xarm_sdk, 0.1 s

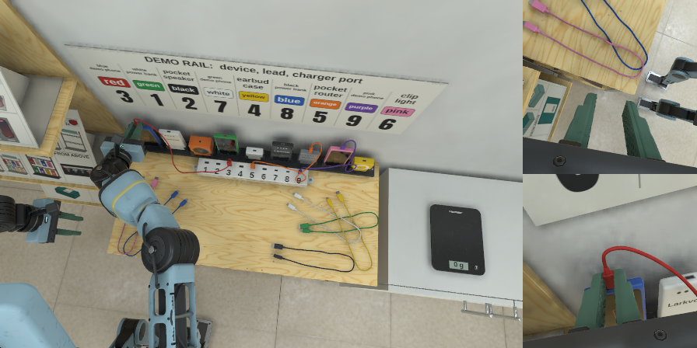R 732 55 181, 92 1 -38, 1 -100 0, 11. L 415 159 158, 6 -40 -91, -99 -14 0, 30. Base. Camera 341 -389 1123, 30 4 -95, 13 -99 0
right.set_servo_cartesian([732.5, 54.6, 180.8, -179.9, -67.4, 0.4])
right.set_gripper_position(87)
left.set_servo_cartesian([415.3, 158.7, 157.9, -179.7, -24.0, -81.8])
left.set_gripper_position(235)
base.move(0.0, 0.0, 0.0)

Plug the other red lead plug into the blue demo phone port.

right.set_servo_cartesian([733.5, 54.7, 177.0, -180.2, -66.4, 0.7])
right.set_gripper_position(0)
left.set_servo_cartesian([417.3, 158.8, 157.8, -179.8, -24.0, -81.8])
